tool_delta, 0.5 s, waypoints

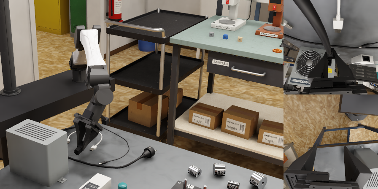R -597 611 1111, -1 100 2, 65 -1 76, 75. L -183 751 1274, -40 73 -55, 90 20 -39, 18. Camera 793, 1 40 92, 100 -4 0

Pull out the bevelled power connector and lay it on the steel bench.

R500500500 L507496500501502500490
